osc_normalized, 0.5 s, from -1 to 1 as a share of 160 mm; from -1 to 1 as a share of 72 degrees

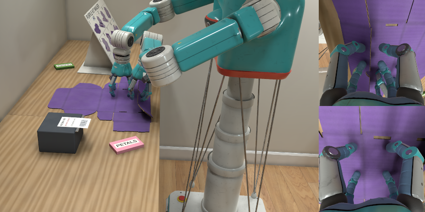R 469 -3 815, 1 0 -100, -79 61 -1, 71, tips 0 -43 123, 42 0 123, 0 41 123, -44 0 123. L 394 101 848, 20 2 -98, 60 79 14, 38, tips 0 26 123, 25 0 123, 0 -26 122, -26 0 123. Base. Camera 282 1343 1433, 2 -89 -45, -100 -5 6

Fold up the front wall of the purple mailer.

[0.000, 0.001, -0.002, 0.000, 0.000, 0.000, -0.20, 0.000, 0.000, 0.000, 0.007, 0.000, 0.005, 0.000, 0.012, -0.002, 0.007, 0.000, -0.001, -0.195, -0.026, 0.294, 0.000, 0.000, 0.000, 0.43, 0.000, 0.000, 0.000, 0.016, 0.000, 0.006, 0.000, 0.000, 0.000, 0.000, 0.000, 0.000, 0.000, 0.000, 0.000]
